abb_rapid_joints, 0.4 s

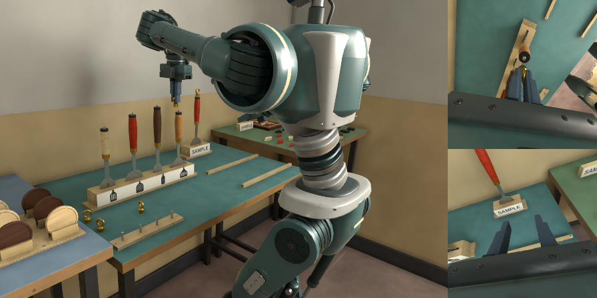R joints 32 78 -61 129 0 -54 87, 474 -331 207, 87 -7 -50, -9 -100 0, 42. L joints 104 3 -103 59 109 -87 154, 544 -7 311, 0 0 -100, -99 -17 0, 6. Torso joints 422. Base. Camera -373 782 502, 62 -72 -30, -75 -66 4
T_ROB_R: MoveAbsJ [32.1,78.5,-61.0,129.3,0.0,-53.7,87.1], vmax, fine, tool0;
T_ROB_R: g_MoveTo 42.5;
T_ROB_L: MoveAbsJ [104.3,2.7,-103.3,59.0,108.5,-86.8,153.6], vmax, fine, tool0;
T_ROB_L: g_MoveTo 5.7;
Set_torso [422.2];
Set_base [0.0,0.0,0.0];

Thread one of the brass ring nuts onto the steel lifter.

T_ROB_R: MoveAbsJ [32.1,78.4,-61.0,129.3,-0.1,-53.7,87.1], vmax, fine, tool0;
T_ROB_L: MoveAbsJ [104.6,0.9,-105.2,57.3,110.2,-85.8,153.2], vmax, fine, tool0;
T_ROB_L: g_MoveTo 0.4;
Set_base [0.0,0.2,0.0];
